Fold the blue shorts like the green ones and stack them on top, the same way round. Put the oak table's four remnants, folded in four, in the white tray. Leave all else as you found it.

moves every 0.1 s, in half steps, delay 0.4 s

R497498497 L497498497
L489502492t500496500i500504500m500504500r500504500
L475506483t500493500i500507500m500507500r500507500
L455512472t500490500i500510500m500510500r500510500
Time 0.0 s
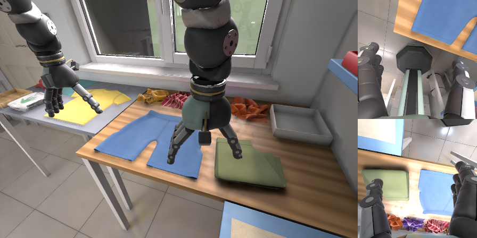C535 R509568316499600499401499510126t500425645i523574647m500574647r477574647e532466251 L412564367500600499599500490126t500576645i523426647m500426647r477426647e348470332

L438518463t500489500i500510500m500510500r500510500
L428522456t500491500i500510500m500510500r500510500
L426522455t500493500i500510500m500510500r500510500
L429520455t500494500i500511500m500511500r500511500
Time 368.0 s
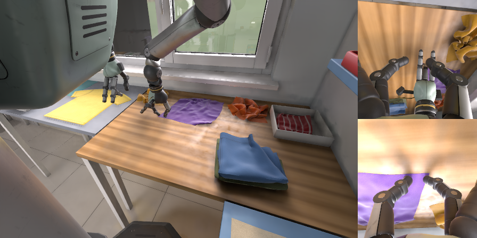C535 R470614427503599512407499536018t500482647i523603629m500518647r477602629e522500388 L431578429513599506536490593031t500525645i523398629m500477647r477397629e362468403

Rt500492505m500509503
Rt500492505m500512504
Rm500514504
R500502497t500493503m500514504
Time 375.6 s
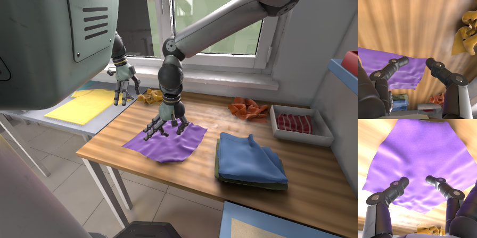C535 R489600374494600505403495478030t500475645i523603629m500523647r477602629e560493369 L444584429517599499541494591031t500525645i523398629m500477647r477397629e373474405

R542500528501466499500 L534522497497504497500
R544502530501468499500 L535524499497504497500
R542504531504468499500 L537528497497504497500
R544506530504468499500 L540530497497504497500
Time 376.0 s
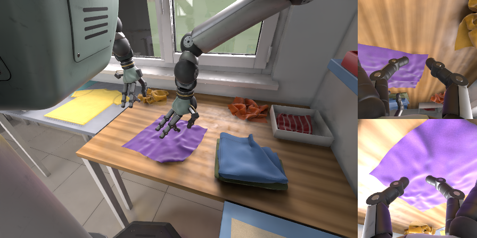C535 R500600381493600505411496455030t500475645i523603629m500523647r477602629e567487362 L451588429518598496543495590031t500525645i523398629m500477647r477397629e379477405

R544508530501468499500 L541530496497504497500
R542510531501468499500 L540532497499504499500
R540512531504468499500 L540532497499504499500
R533510527503474500500 L534526497
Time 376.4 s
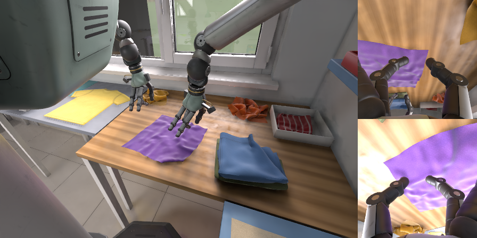C535 R510601388492600505425498434030t500475645i523603629m500523647r477602629e571484358 L460594429520598493546497589031t500525645i523398629m500477647r477397629e388483404

R525506520501480499500 L525520497500502497500
R513502510501490499500e496496507 L511510497
Re496496507
hold
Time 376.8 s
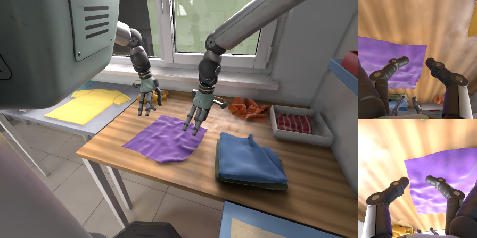C535 R520603395491599505443499418030t500475645i523603629m500523647r477602629e573483356 L469601428521597490548498587031t500525645i523398629m500477647r477397629e400489402

hold
R496508496 L500506497500498500500
R494516492 L500516497
R494524489501502499500 L497524497500498500500
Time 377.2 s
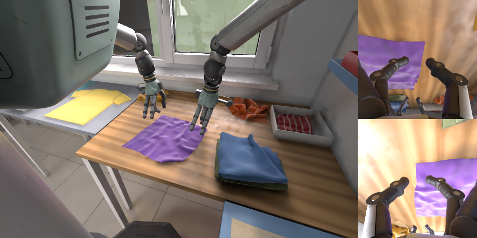C535 R524605398491599505451500413030t500475645i523603629m500523647r477602629e572482357 L473604428522597490549498587031t500525645i523398629m500477647r477397629e404492400

R491528489504502499500 L494528497501496499500
R493526490504502499500 L496526496501496499500
R496522493 L497522497501496499500
R499518496501502499500 L499516499
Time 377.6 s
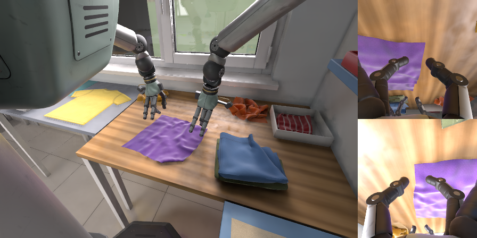C535 R523606397491599505451500413030t500475645i523603629m500523647r477602629e572483357 L473606428522597490549498587031t500525645i523398629m500477647r477397629e405493399

R499514499 L497514497
R499508499 L497510497
R500506500
R500506500 L499506499
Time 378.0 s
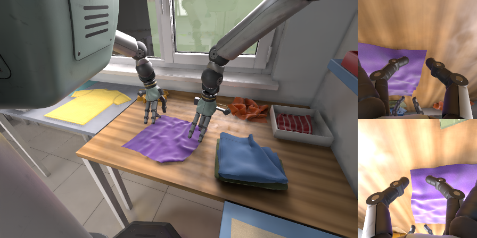C535 R522612395492599507449502414030t500475645i523603629m500523647r477602629e571487358 L473612428523597491546497589031t500525645i523398629m500477647r477397629e406498398

hold
Rm500502501
Lm500498501
Rm500502502 L499504499500500500500
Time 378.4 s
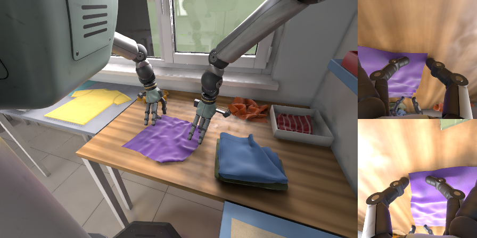C535 R522614395492599508449503414029t500475645i523603629m500522646r477602629e570488358 L473614428523597491546497589030t500525645i523398629m500478646r477397629e407499397

R500504500499498501500 L499504499499500501500m500498502
R500504500494498503500 L499504499494502503500
R501506501494500503500m500503502 L499506499493502504500
R500506500494500503500m500503502 L499506499493502504500
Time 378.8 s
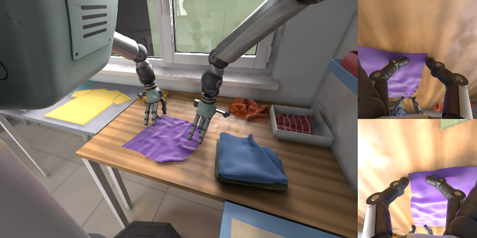C535 R522614395492599507449502414029t500475645i523603629m500522645r477602629e570488358 L473614428523597491546498589030t500525645i523398629m500478646r477397629e407499397

Rt500499501
Rt500498501 Lt500502501
Rm500502502
Lt500503501
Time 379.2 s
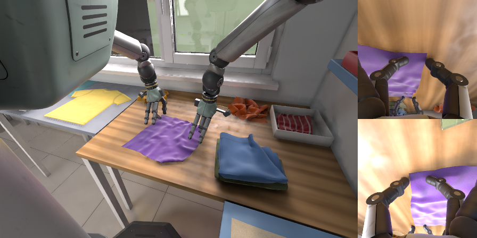C535 R522614396490599504450498414029t500476644i523603629m500523646r477602629e570488359 L473614428520597487547502588029t500524644i523398629m500477647r477397629e411500395

Rt500499501m500492500 Lt500503502
Rt500506501m500487498 Lt500504502
Rt500518499m500487498
Rm500487497
Rt500514498m500490497 Lt500505502m500500499
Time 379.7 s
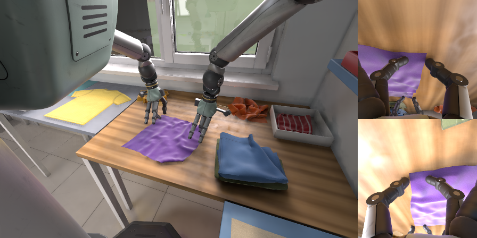C535 R522614396489599503450497414029t500476644i523603629m500523647r477602629e569488359 L473614428520597486547503588030t500523644i523398629m500476647r477397629e413500394

hold
L496506493t500506502m500501499
hold
Lt500506502
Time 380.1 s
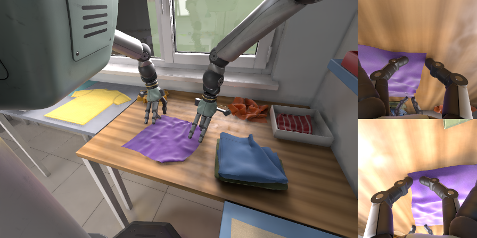C535 R522614396490599504450498414006t500486645i523603629m500510645r477602629e569488359 L473614428520597486547503588029t500523644i523398629m500476647r477397629e413500394

Lt500507502
hold
hold
Lt500501500m500510500
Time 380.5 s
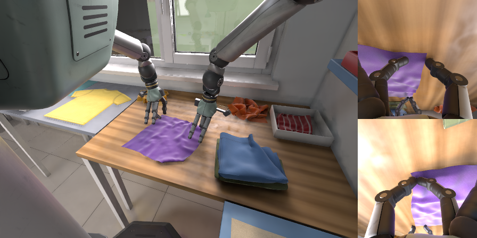C535 R522614396490599503450498414000t500491644i523603629m500506644r477602629e569488359 L473613428520597486547503588029t500524645i523398629m500477646r477397629e413500395

Lt500484500m500512499
Lt500482498m500512498
Lm500513497
Lt500489498m500511497
Lt500492498
Lt500491498m500504499
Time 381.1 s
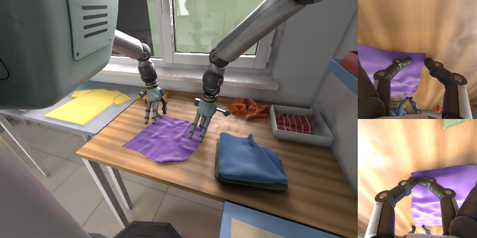C535 R522614396490599503450498414000t500491644i523603629m500506644r477602629e569488359 L473613429520597487547502588017t500519645i523398629m500485646r477397629e413500395

Lt500490498
Lt500489497
hold
hold
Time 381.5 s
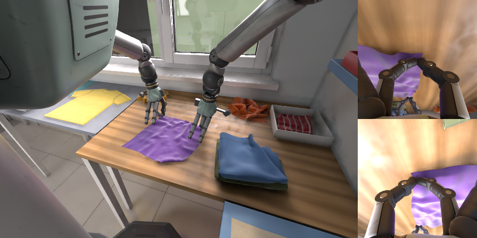C535 R522614396490599503450498414000t500491644i523603629m500506644r477602629e570488359 L473614428520597486547503588000t500507643i523398629m500493645r477397629e413500394

hold
R499500493t500495502m500507503 L496500493t500509502m500500501
R499494493t500490502m500510503 L496494493t500515502m500496501
R499490496t500485501m500513502 L496488496t500520501m500493500
R499484499t500483500m500511500 L497484497t500520500m500490500
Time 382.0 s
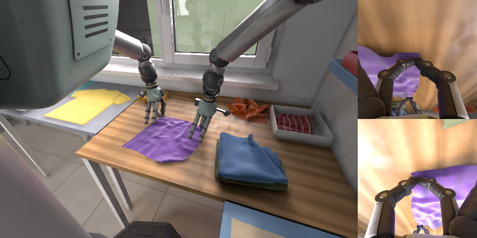C535 R522614396490599503450498414000t500491644i523603629m500506644r477602629e569488359 L473614428520597486547503588000t500503644i523398629m500490646r477397629e413500394

R497486497t500491500 L494486494501500499500t500511500m500491500
R494490494503500497500t500497500m500504500 L493490490503498497500t500504500
R491492492t500501500 L491494483504498499500
R490494490504500499500 L490494479504500499500t500499500
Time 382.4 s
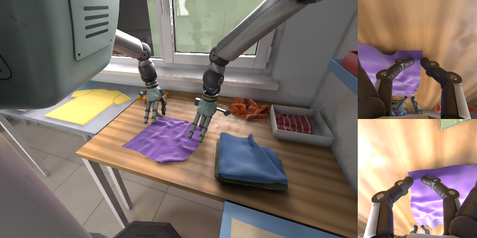C535 R522613395489599503450497414017t500481645i523603629m500516647r477602629e570488359 L473612428520597486547504588014t500518645i523398629m500486646r477397629e412499395

R491496492504500499500 L491496480503500497500
R493498493 L493496484503500497500
R496498496501502499500 L494498489
L496498496
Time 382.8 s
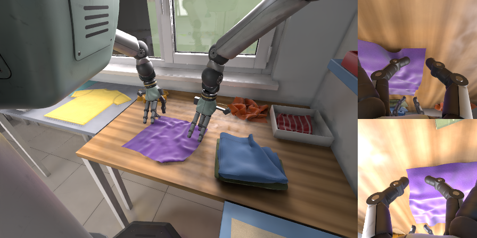C535 R521611395491599504450499414028t500475645i523603629m500521646r477602629e571487358 L472611426521597488547501588029t500525645i523398629m500479646r477397629e407497398

hold
R499500499
hold
R497504497 L497504497
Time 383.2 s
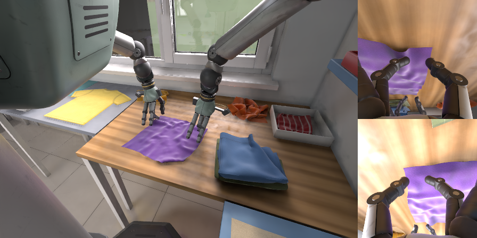C535 R520611394492599506449501414028t500476645i523603629m500521646r477602629e571487357 L471610423522597489547499589028t500524645i523398629m500478646r477397629e401496399

R497508494 L494510497
R497512494 L496512496
R497512497 L497512497
R499510499 L497512497
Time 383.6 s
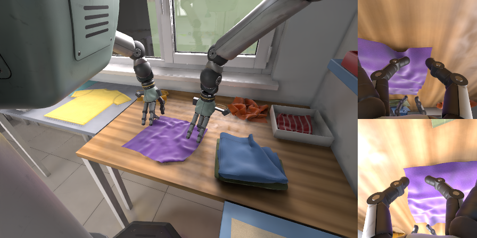C535 R521611394491599506449501414028t500476645i523603629m500521646r477602629e571487357 L471610423522597489547499589028t500524645i523398629m500478646r477397629e401496399

R499510499 L497510497
L497506497
Rm500501501
R499508499t500501500 Lt500499500
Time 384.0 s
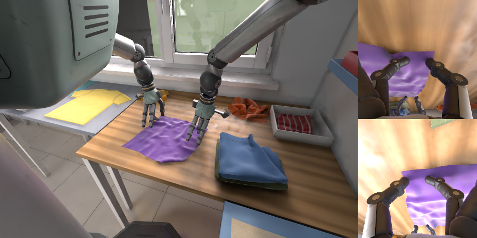C535 R520614393491599506449501414028t500476645i523603629m500521646r477602629e570488358 L470613423522597489546499589028t500524645i523398629m500478646r477397629e402498399

hold
Rt500509500m500491501 Lm500499501
Rt500518498m500489499
Rm500490499
Rt500511499m500497500
Rt500501501m500504502 L497506497
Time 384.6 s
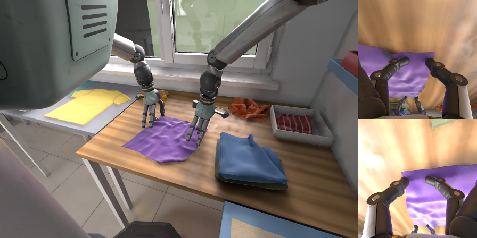C535 R520614393492599506449501414028t500476645i523603629m500521646r477602629e570489358 L471614423522597490546499589028t500524645i523398629m500478646r477397629e403499398

Rt500495503m500506503
Rt500492504m500508504
hold
hold
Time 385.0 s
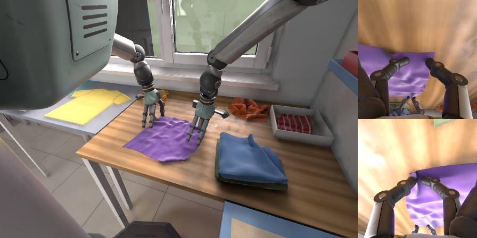C535 R520614394492599506449501414005t500490644i523603629m500513645r477602629e570489358 L471614423522597489547499589028t500524645i523398629m500478646r477397629e403499398

Lm500499502
hold
hold
hold
Lt500492500m500509500
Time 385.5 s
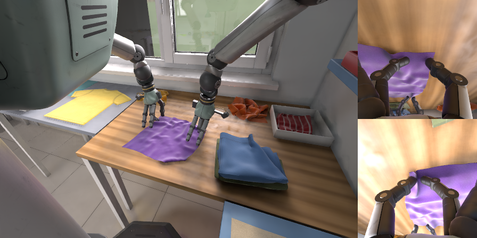C535 R520614393492599506449501414007t500489645i523603629m500513647r477602629e570489358 L470614423522597489547499589027t500524645i523398629m500479646r477397629e403499398

Lt500480497m500515496
Lt500482497
hold
Rm500502502 Lt500493498
Rm500498501
Rm500496500
Rm500495500
